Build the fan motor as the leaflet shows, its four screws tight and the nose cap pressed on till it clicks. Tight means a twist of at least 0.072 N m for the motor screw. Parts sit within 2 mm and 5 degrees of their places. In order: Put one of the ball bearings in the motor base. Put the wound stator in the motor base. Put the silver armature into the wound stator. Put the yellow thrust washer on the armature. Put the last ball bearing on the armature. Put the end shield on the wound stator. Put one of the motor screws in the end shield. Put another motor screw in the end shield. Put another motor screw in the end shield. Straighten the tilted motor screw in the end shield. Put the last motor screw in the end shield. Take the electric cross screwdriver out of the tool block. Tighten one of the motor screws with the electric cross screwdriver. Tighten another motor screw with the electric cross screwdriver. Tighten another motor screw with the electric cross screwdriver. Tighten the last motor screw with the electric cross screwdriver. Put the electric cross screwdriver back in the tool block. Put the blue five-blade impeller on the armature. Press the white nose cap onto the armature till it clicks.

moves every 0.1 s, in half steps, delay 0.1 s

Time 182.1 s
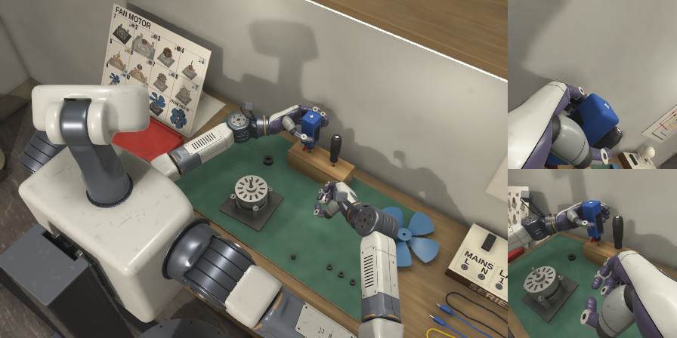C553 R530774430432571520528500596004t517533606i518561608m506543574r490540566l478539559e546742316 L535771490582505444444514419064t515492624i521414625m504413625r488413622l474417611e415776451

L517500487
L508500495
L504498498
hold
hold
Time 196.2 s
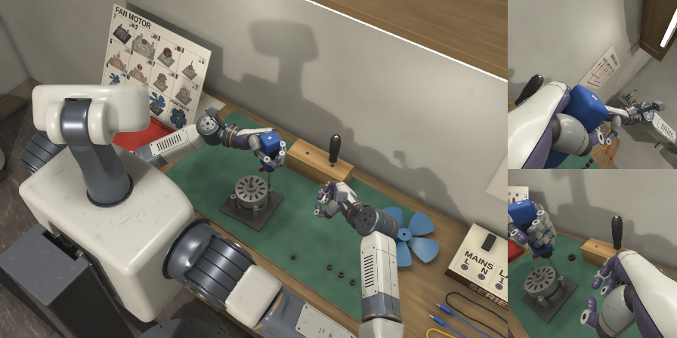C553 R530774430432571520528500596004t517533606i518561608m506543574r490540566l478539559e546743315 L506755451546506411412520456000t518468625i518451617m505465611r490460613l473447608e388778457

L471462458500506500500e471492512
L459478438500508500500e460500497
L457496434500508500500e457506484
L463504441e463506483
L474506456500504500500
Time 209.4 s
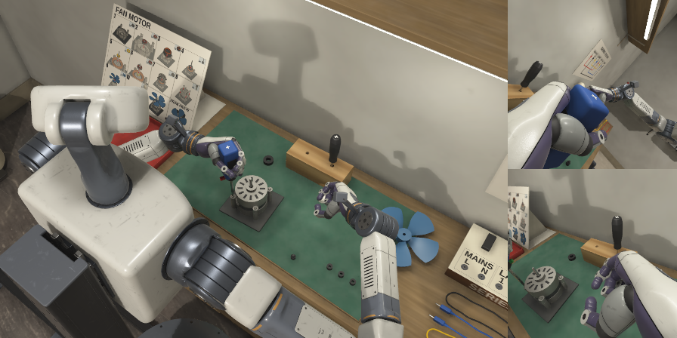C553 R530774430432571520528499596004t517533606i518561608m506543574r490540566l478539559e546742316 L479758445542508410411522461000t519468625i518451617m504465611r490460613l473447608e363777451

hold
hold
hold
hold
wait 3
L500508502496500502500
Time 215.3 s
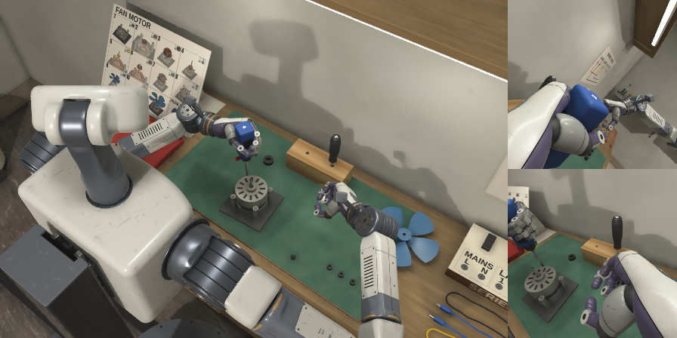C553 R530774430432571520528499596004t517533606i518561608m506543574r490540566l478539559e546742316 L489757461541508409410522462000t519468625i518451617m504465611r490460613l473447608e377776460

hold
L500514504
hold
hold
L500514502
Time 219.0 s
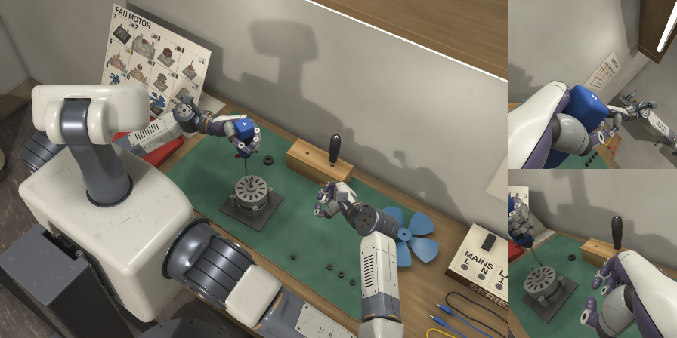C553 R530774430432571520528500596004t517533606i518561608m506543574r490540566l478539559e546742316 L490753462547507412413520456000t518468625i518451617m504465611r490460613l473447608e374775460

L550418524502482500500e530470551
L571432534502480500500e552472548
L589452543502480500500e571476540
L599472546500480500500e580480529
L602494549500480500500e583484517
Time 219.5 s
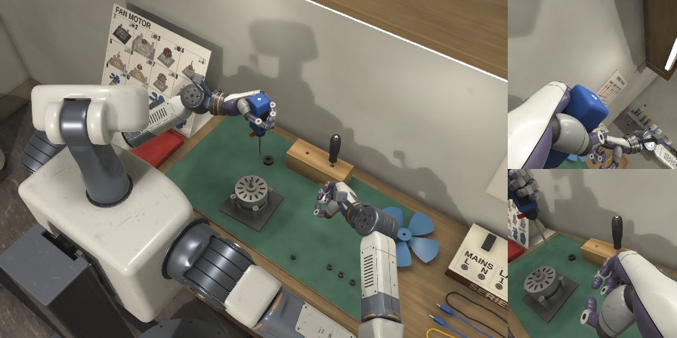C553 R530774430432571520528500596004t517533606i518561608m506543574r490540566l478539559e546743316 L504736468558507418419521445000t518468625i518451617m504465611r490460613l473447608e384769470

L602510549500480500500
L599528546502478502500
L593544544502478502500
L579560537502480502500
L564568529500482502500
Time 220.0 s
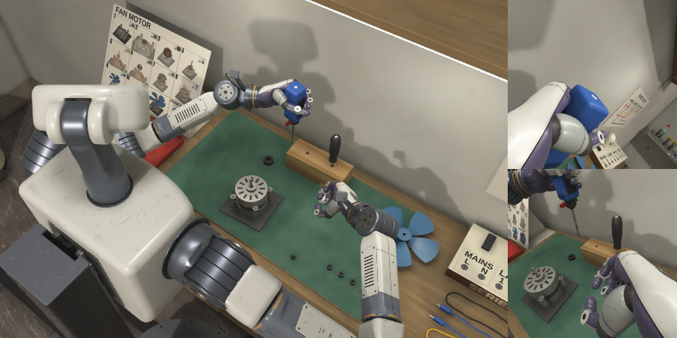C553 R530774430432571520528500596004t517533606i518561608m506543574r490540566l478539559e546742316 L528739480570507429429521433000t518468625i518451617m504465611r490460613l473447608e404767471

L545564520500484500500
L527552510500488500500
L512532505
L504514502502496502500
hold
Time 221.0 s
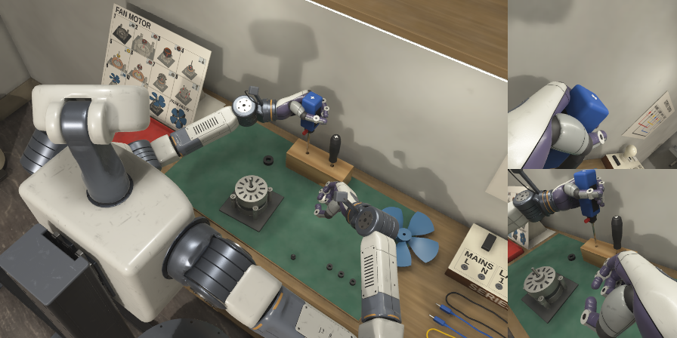C553 R530774430432571520528500596004t517533606i518561608m506543574r490540566l478539559e546742315 L539753485578507437437521425000t518468625i518451617m504465611r490460613l473447608e413770463

L498514500
L498510500
hold
hold
hold
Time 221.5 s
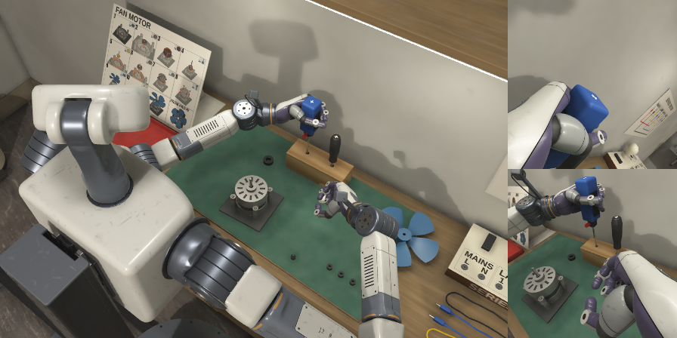C553 R530774430432571520528500596004t517533606i518561608m506543574r490540566l478539559e546742315 L538756485578507437437521425000t518468625i518451617m504465611r490460613l473447608e414772461

L500510500
L500522500
L500538498
L500546498
L500564500
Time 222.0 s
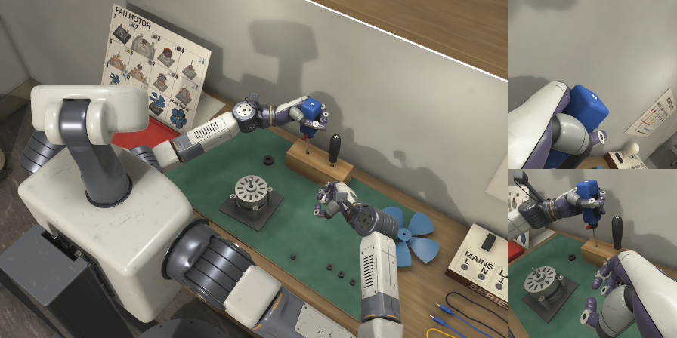C553 R530774430432571520528499596004t517533606i518561608m506543574r490540566l478539559e546742316 L538758485578507437438522425000t519468625i518451617m504465611r490461612l473448608e414772459

L502560504
L500538502
L496524498
L498514498
L500510500
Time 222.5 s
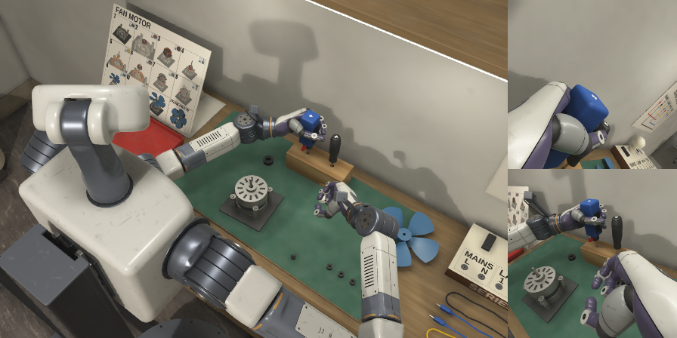C553 R530774430432571520528500596004t517533606i518561608m506543574r490540566l478539559e546743316 L538770485578506437437521425000t518468625i518451617m504465611r490460613l473447608e417774454

hold
hold
hold
hold
hold
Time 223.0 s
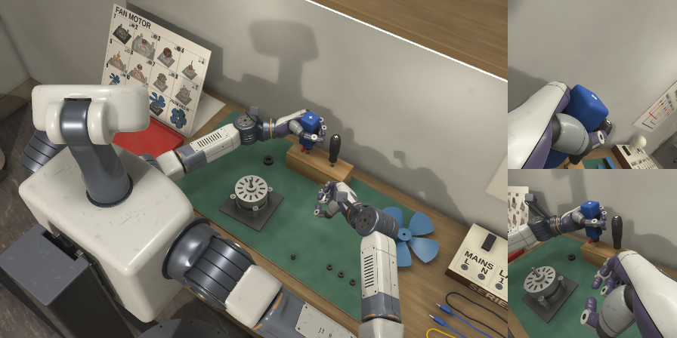C553 R530774430432571520528500596004t517533606i518561608m506543574r490540566l478539559e546742315 L538771485578507437437521425000t518468625i518451617m504465611r490460613l473447608e417774453

L500500500500500500500t499489498i501505498m499505496r500503498l502503499
Lt499500500i500501500m500501500r500501500l500500501
Lt500502500i500498501m500498501r500498500l500498500
Lt500503499i499497500m500496500r499496500l501497500
Lt499508499i499486504m501480506r498480505l500487500
Lt497521498i499469507m502463510r498466507l502474501
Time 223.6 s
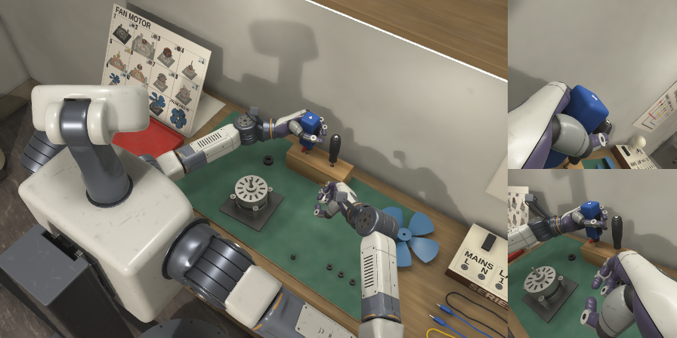C553 R530774430432571520528500596004t517533606i518561608m506543574r490540566l478539559e546742315 L538771485578506437437521425003t519473625i518447618m505462612r489458613l472444608e417774453

Lt495526498i500471506m502462511r499464507l501473501
Lt496518498i501481502m500472506r500479503l501479500
Lt498504500i502495500m499485503r500487501l500491499
Lt500497501m499491502l500497499
Lt501496501i502500500m499494501r500495500
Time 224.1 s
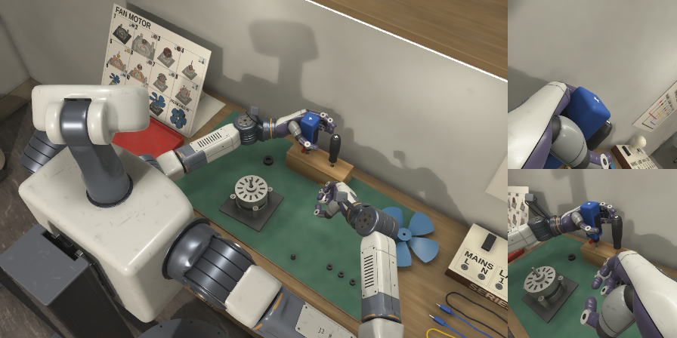C553 R530774430432571520528500596004t517533606i518561608m506543574r490540566l478539559e546742315 L538771485578507437437521425066t515497623i519414625m506420624r487418621l473412609e417774453

hold
Lt500498500
hold
hold
hold
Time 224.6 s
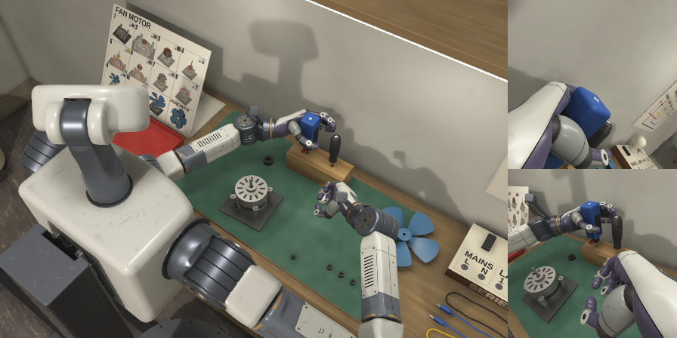C553 R530774430432571520528500596004t517533606i518561608m506543574r490540566l478539559e546742315 L538771485578506437437521425064t515493624i521414625m505414625r487414621l473412609e417774453

hold
hold
hold
hold
hold
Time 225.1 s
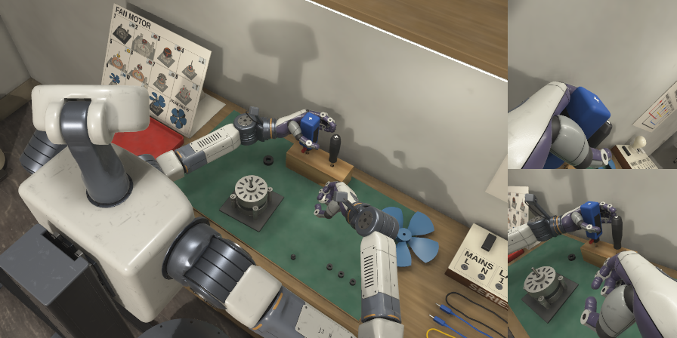C553 R530774430432571520528500596004t517533606i518561608m506543574r490540566l478539559e546742315 L538771485578506437437521425064t515493624i521414625m505414625r487414621l473412609e417774453

hold
hold
hold
hold
hold
hold
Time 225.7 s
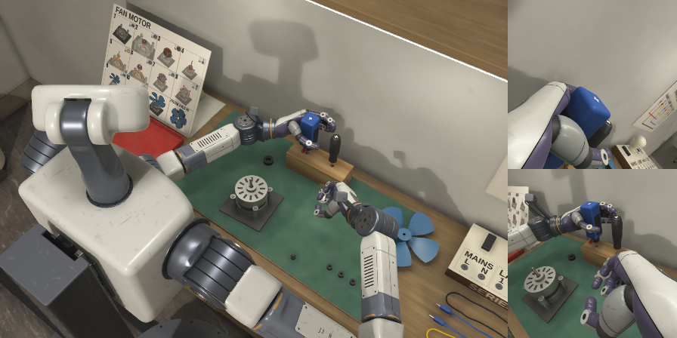C553 R530774430432571520528500596004t517533606i518561608m506543574r490540566l478539559e546742315 L538771485578507437437521425064t515493624i521414625m505414625r487414621l473412609e417774453

hold
R516506497499496494500t499488500i498512500 L485500513
R537514495499492488500t498485501i498516500 L468500527
R559524493499486482500 L448500544e460502525
R573530490500480476500t498493500 L438500551
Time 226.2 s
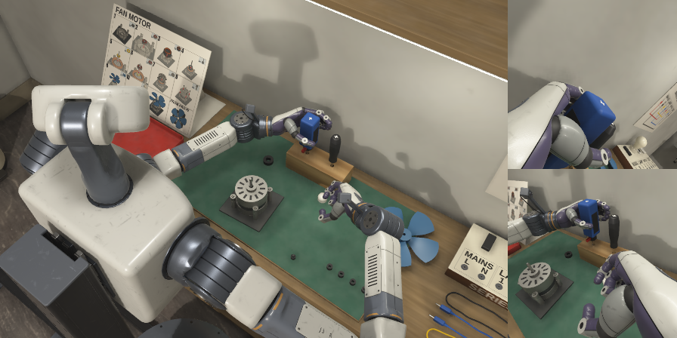C553 R534776430435574518525499597022t516521607i516573608m506543574r490540566l478539559e546743316 L535771488578507437437521425064t515493624i521414625m505414625r487414621l473412609e415775454

R587536489500476470500 L429500554500502502500
R591538487501476468500t501499500 L424500550503502506500
R593540486501476468500 L411500533509506515500
R593540486499476468500t501500500 L395502513514508523500
R593540486499474468500 L384502498518510528500
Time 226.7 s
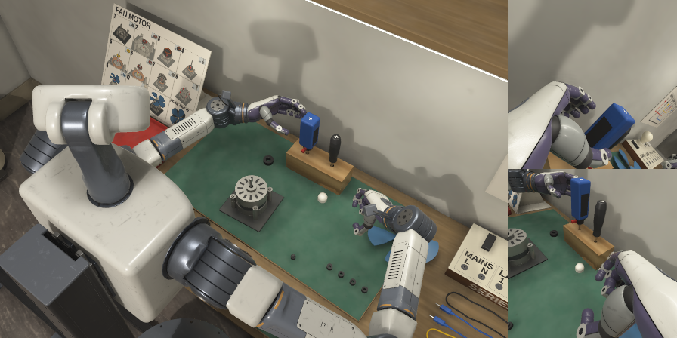C553 R556786426453588507505494600028t516517607i516577608m506543574r490540566l478539559e548745323 L516771498575514436434519427064t515493624i521414625m505414625r487413621l473412609e401775461

R591538487499474468500 L382502490518510528500e371472535
R595540486501474468500 L385502486520510528500
R593540486501476468500 L387504485518510528500
R590538485501476468500 L385502484518510528500
R579532486498478472500 L385500482518510528500
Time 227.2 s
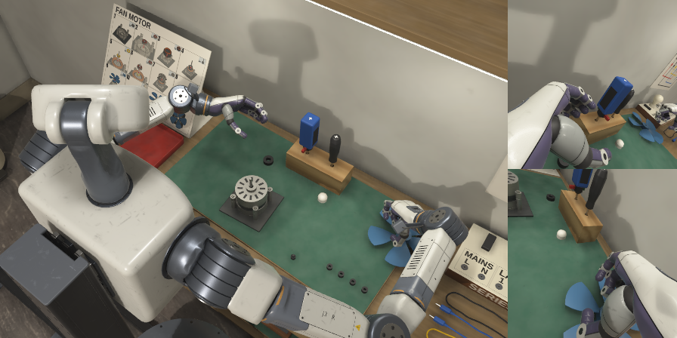C553 R580796423476597500482496598028t516517607i516577608m506543574r490540566l478539559e550746334 L487773496564541435426513435064t515493624i521414625m505414625r487413621l473412609e371768469

R563526489500482476500 L385500482520512530500
R547520494499488482500 L387502483518512530500
R526512496 L393500485518510528500
R512504499 L403500486516508523500
R502500498500500498500 L423498490512508519500
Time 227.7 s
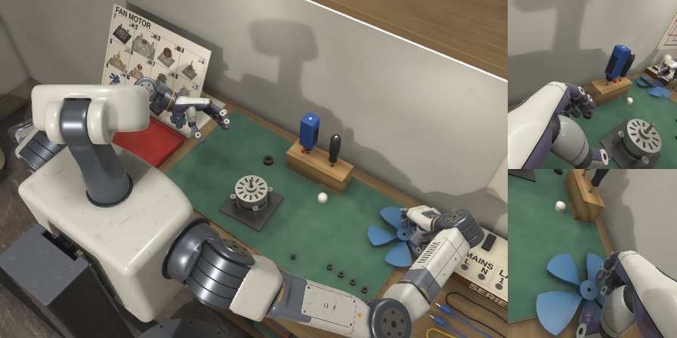C553 R593801421491600498471500596028t516517607i516577608m506543574r490540566l478539559e552746342 L459774492547564439419504442064t515493624i521414625m505414625r487413621l473412609e345753471

L445500491509506515500
L468500495
hold
hold
hold
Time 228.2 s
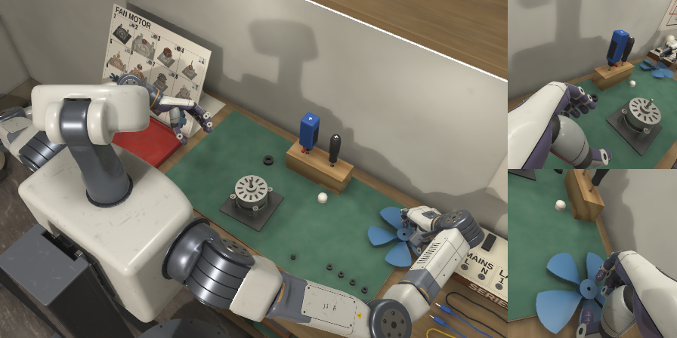C553 R593801420492600498471500596028t516517607i516577608m506543574r490540566l478539559e552746341 L449774490539571441417500445064t515493624i521414625m505414625r487413621l473412609e335743470

R501500512 L500500500
R500502524
R501516532
R501530532
R502538530
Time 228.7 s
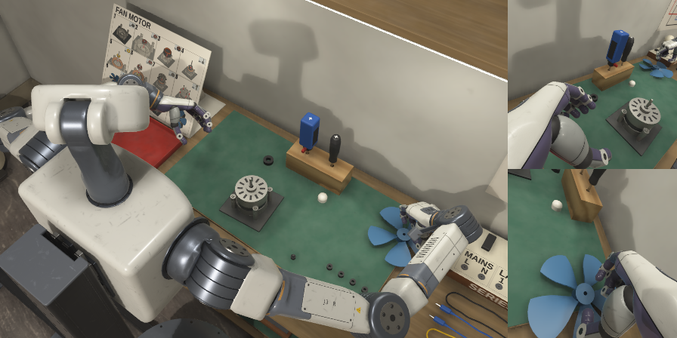C553 R593803425492600498471500596028t516517607i516577608m506543574r490540566l478539559e552746345 L449774490539571441417500445064t515493624i521414625m505414625r487413621l473412609e335743470

R500538526
R501538516
R500538506
R500532500
R500524500
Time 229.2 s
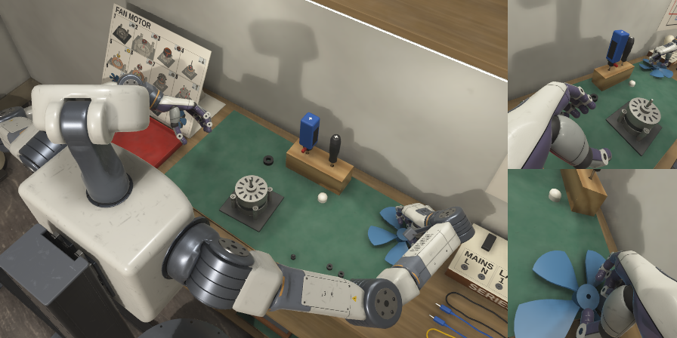C553 R593812429492600498471500596028t516517607i516577608m506543574r490540566l478539559e550749354 L449774491539571441417500445064t515493624i521414625m505414625r487413621l473412609e335743470

R500516500
hold
hold
hold
hold
Rt501509500i501491500
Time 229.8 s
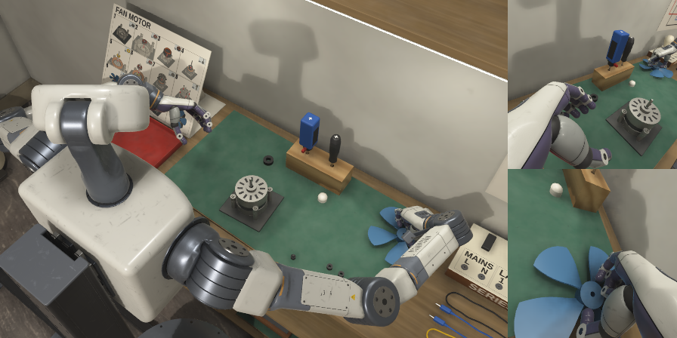C553 R593815429492600498471500596028t516517607i516577607m506543574r490540566l478539559e549750355 L449774490539571441417500445064t515493624i521414625m505414625r487413621l473412609e335743470

R500502498t501512500i501488501
Rt501509500i501494500
Rt500502498i500498498m500500498r500500499l501500499
Rt500506497i501494496m500500497r500500497l501500497
Rt501509496i502490495m500500497
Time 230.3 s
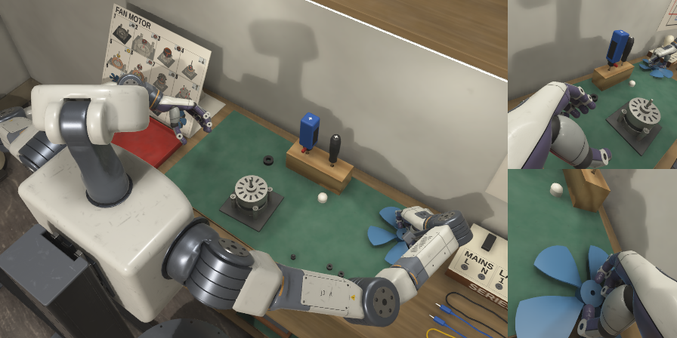C553 R593815429492600498471500596021t516522607i517572608m506544573r490540565l479539559e549750355 L449774490539571441417500445064t515493624i521414625m505414625r487413621l473412609e335743470

Rm500500497r500500497l501500497
Rt501509498i501491498m500500497r500500497l501501497
Rt501506499i501494499m500500497
Rm500500497r500500497l500500498
Rt501505499i501495499m500500497r500501497l500500498
Rm500500497
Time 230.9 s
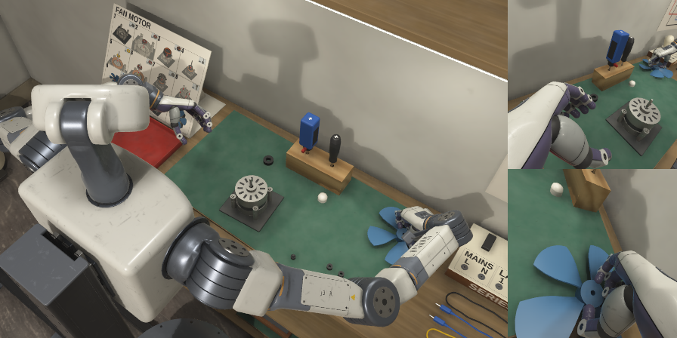C553 R593815429492600498471500596020t516522607i517572607m506544568r490540560l479540554e549750355 L449774490539571441417500445064t515493624i521414625m505414625r487413621l473412609e335743470

Rm500500497r500501497l500501498
hold
Rm500501498r500501498l500501499
hold
hold
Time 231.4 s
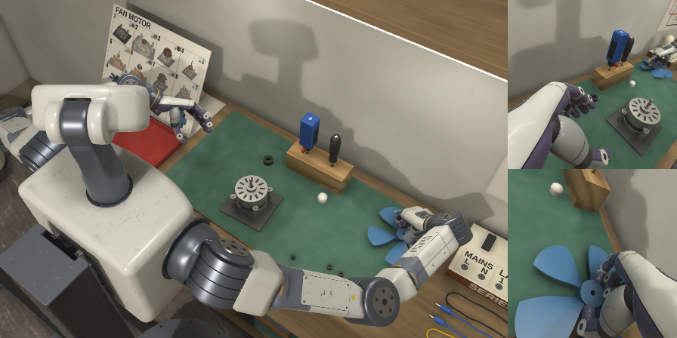C553 R593815429492600498471500596021t517522607i517572607m506544564r490541557l478540551e549750355 L449774490539571441417500445064t515493624i521414625m505414625r487413621l473412609e335743470

R500496500
R500492500
R500484500
R500476500
R500470500e509486485
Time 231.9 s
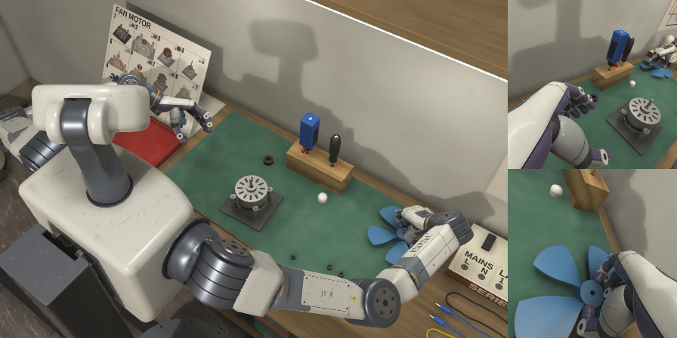C553 R593813429492600498471500596021t517522607i517572608m506545563r490542556l478541551e549750354 L449774491539571441417500445064t515493624i521414625m505414625r487413621l473412609e335744470

R500468500t500506498r500501499l500501500
R500476500t500507498i501493498
Rt500508497i501492497
Rt501510497i501491496
Rt501511497i501490496
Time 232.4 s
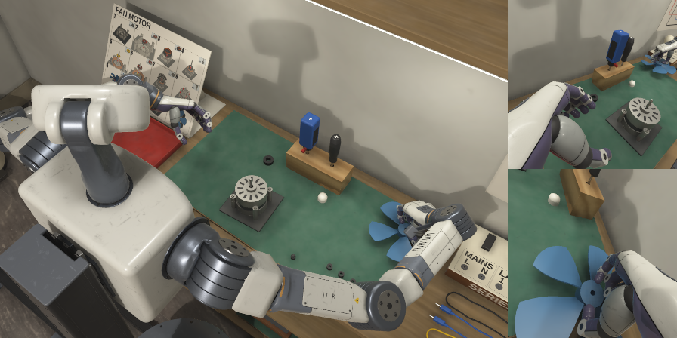C553 R593808429492600498471500596021t516522607i517572608m506545563r490543556l478542551e551747351 L449774490539571441417500445064t515493624i521414625m505414625r487413621l473412609e335743470

Rt501512496i502489496
R498494502
R490482503
R477472506500498500500
R461466509
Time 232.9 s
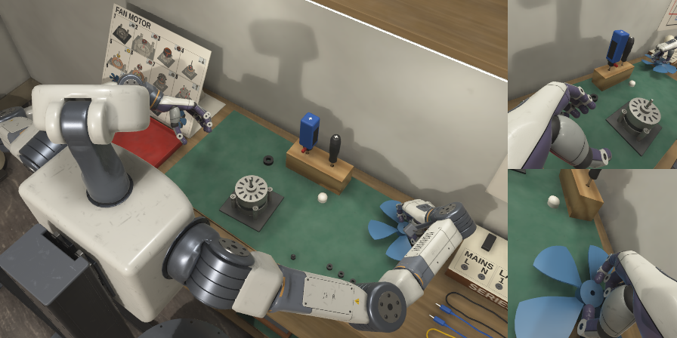C553 R592806429492600498471500596021t517522607i517571607m506545563r490543556l478542551e551747351 L449774491539571441417500445064t515493624i521414625m505414625r487413621l473412609e335743470

R445464515
R432462518500498500500
R420460523
R410458527500496502500
R401458528500496502500
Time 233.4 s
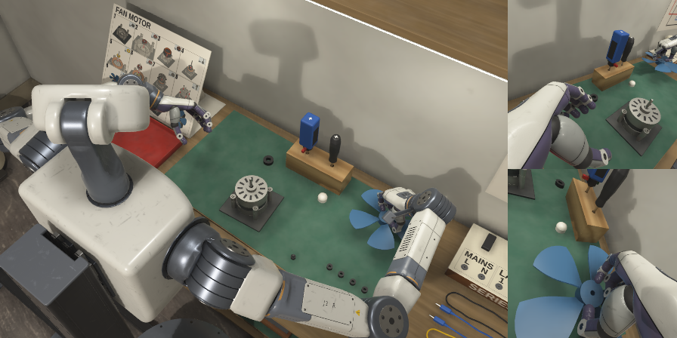C553 R577797434492600498469500595021t517522607i517571607m506545563r490543556l478542551e551747343 L449774490539571441417500445064t515493624i521414625m505414625r487413621l473412609e335743470

R397458530
R395462529500496500500
R393462531
R393464531500496502500
R393466531500496502500e500504520
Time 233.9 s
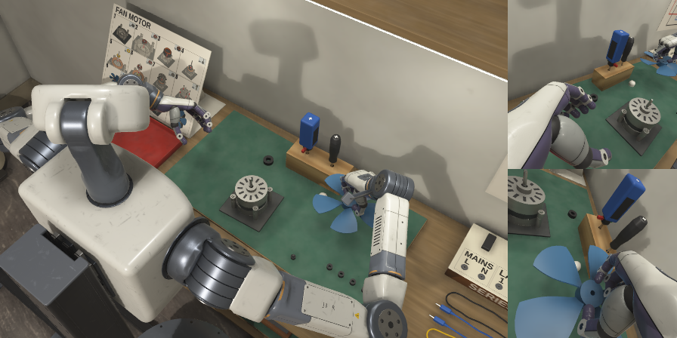C553 R552787441492600497467500594021t517522607i517571607m506545563r490543556l478542551e550748341 L449774490539571441417500445064t515493624i521414625m505414625r487413621l473412609e335744470

R393468531
R393470531500496500500
R391472531
R391476531500496500500
R391480531
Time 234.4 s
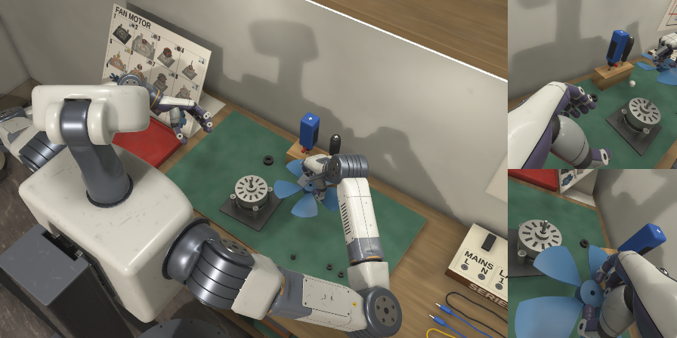C553 R525780448492600497464500593021t517522607i517571607m506545563r490543556l478542551e549750348 L449774490539571441417500445064t515493624i521414625m505414625r487413621l473412609e335744470

R393484531500496502500
R395490529
R403496528500496500500
R414500525
R426508522502498500500
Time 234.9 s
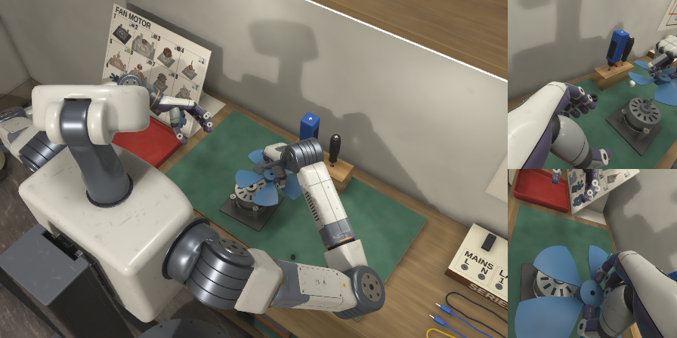C553 R500777455492600496461500592021t517522607i517571607m506545563r490543556l478542551e544756362 L449774490539571441417500445064t515493624i521414625m505414625r487413621l473412609e335744470

R440514517
R455518512500498500500
R469514507500498500500
R484510505
hold
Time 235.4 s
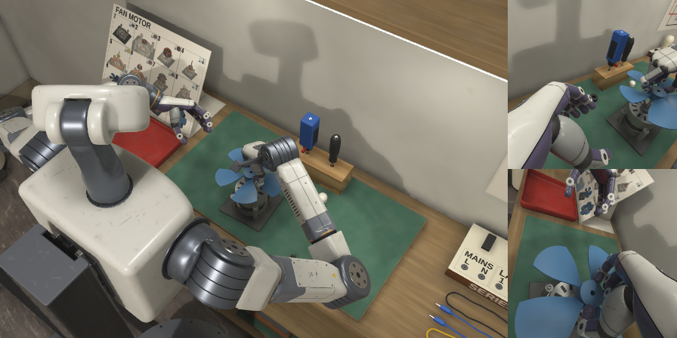C553 R488781459492600497460500592021t517522607i517571607m506545563r490543556l478542551e538760370 L449774491539571441417500445064t515493624i521414625m505414625r487413621l473412609e335744470

hold
hold
R502504498
R502508498
R502512498
R502512498
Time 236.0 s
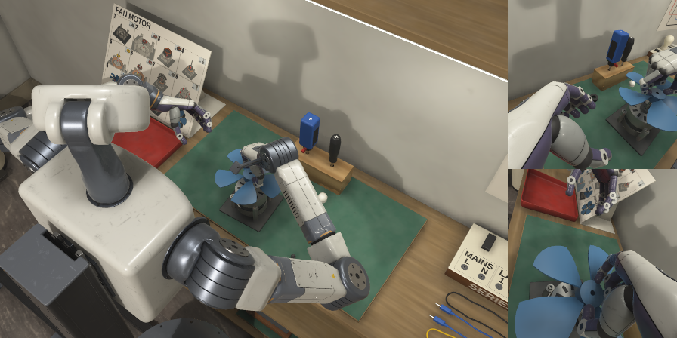C553 R488782459492600497460500592021t517522607i517571607m506545563r490543556l478542551e538760369 L449774491539571441417500445064t515493624i521414625m505414625r487413621l473412609e335744470

R502514500
R500516500
R500522500
R500526500
R500526500
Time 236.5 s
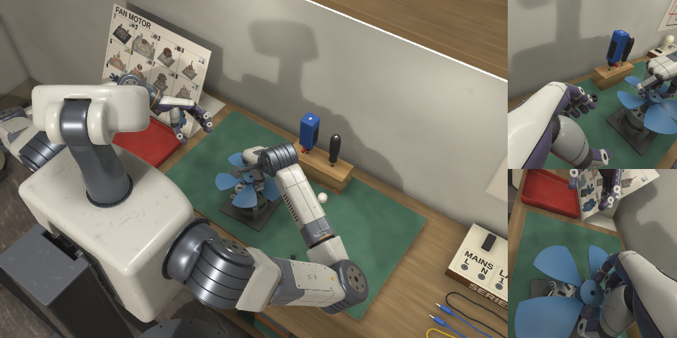C553 R488786459492600497460500592021t517522607i517571607m506545563r490543556l478542551e537762368 L449774491539571441417500445064t515493624i521414625m505414625r487413621l473412609e335744470

R500522500
R500516498
R500510500
R500504500
hold
